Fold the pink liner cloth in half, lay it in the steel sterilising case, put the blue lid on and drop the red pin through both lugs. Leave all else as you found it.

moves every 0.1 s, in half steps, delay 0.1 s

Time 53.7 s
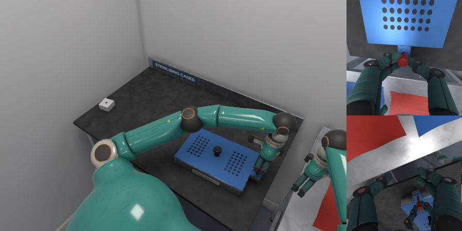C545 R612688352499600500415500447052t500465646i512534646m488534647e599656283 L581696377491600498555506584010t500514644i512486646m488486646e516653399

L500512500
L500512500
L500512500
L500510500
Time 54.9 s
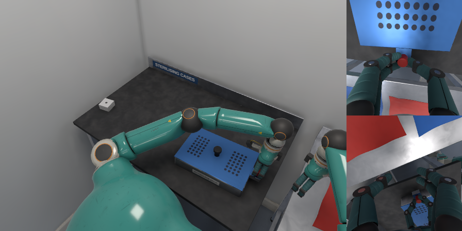C545 R612688352499600500415500447052t500465646i512534646m488534647e599656283 L581702377491600498554507584010t500514644i512486646m488486646e516657402

Lt500486494i500512495m500512495
L500498500t500496499i500504499m500504499
Lt500501500i500499500m500499500
Lt500502500i500498500m500498500
Lt500503500i500497500m500497500
L500496500t500504500i500495500m500496500
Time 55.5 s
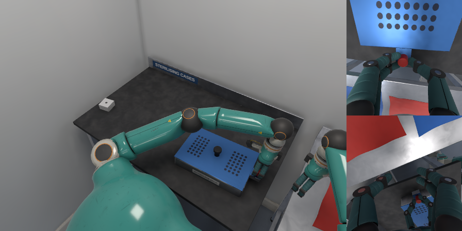C545 R612688352499600500415500447052t500465646i512534646m488534647e599656283 L581702377491600498554507584015t500516645i512484646m488484646e516656402

L498478501t500514500i500485500m500486500
L491456500t500515500i500485500m500485500
L474438502t500512500
L456432502
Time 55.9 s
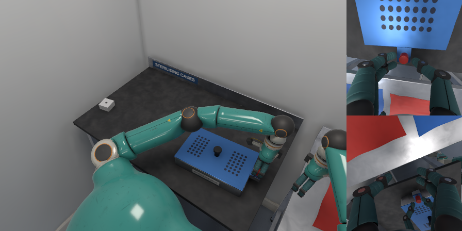C545 R612688352499600500415500447052t500465646i512534646m488534647e599656283 L580697377491600497554507584037t500528645i512473646m488474646e516654401

L437440505m500497500
L426452504t500501500
L421458504
L425462502
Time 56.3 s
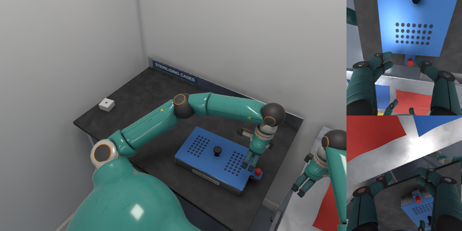C545 R612688352499600500415500447052t500465646i512534646m488534647e599656283 L568685378492600498555506584049t500533645i512468646m488468646e509646412

L438470502
L454476503
L474488502
L491496500
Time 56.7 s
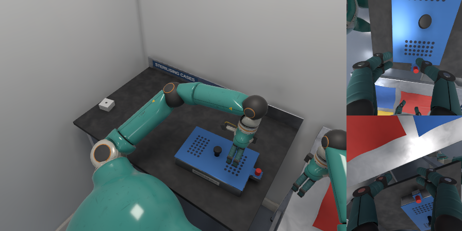C545 R612688352499600500415500447052t500465646i512534646m488534647e599656283 L554678378492600498555506584049t500533645i512468646m488467646e501642421

hold
hold
hold
hold
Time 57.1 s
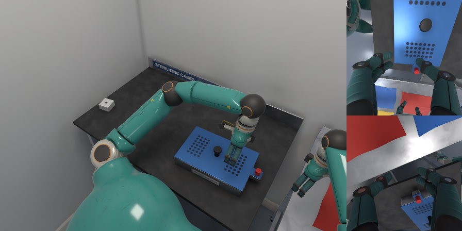C545 R612688352499600500415500447052t500465646i512534646m488534647e599656283 L553677378491600498555506584049t500533645i512468646m488467646e501641421

hold
hold
hold
hold
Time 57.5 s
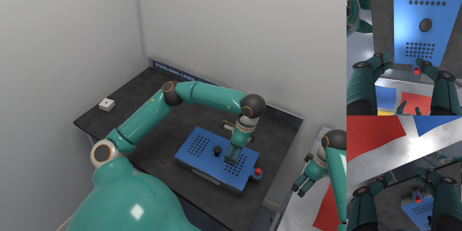C545 R612688352499600500415500447052t500465646i512534646m488534647e599656283 L553677378491600498555506584049t500533645i512468646m488467646e501641421

hold
hold
hold
hold
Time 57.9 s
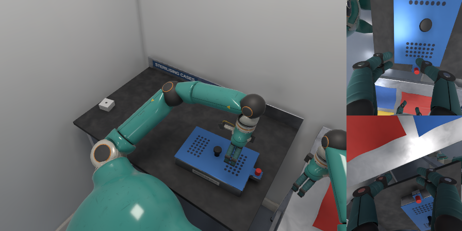C545 R612688352499600500415500447052t500465646i512534646m488534647e599656283 L553677378491600498555506584049t500533645i512468646m488467646e501641421

done
